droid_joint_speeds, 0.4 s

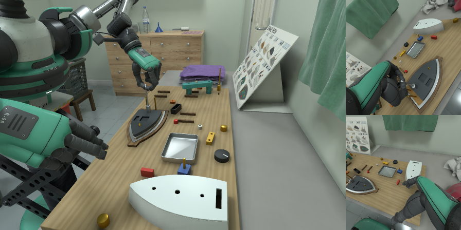R joints 145 105 -121 125 -76 67 -144, 419 -287 153, -17 57 -80, 98 2 -20, 96, tips 15 -9 124, 23 102 126, 7 103 125, -10 40 66, -21 39 60. L joints 143 42 -122 131 73 -53 74, 446 48 122, 0 0 -100, -93 38 0, 0, tips 17 -38 106, 19 -53 108, 7 -44 66, -9 -40 58, -21 -40 53. Torso joints 173. Base. Camera 669 -533 364, -21 85 -48, 98 21 -4

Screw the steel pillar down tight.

[0.00, -0.01, 0.00, 0.00, 0.00, -0.01, 0.01, 0.00, 0.000, 0.000, 0.000, 0.000, 0.000, 0.000, 0.000, 0.000, 0.000, 0.000, 0.000, 0.000, 0.000, 0.000, 0.000, -0.43, 0.32, 0.27, -0.35, 1.11, 0.41, -2.64, 1.00, 0.000, 0.000, 0.000, 0.000, 0.000, 0.000, 0.000, -0.001, -0.006, -0.002, 0.000, -0.001, -0.001, -0.002, -0.002, 0.000, 0.000, 0.000, 0.000]
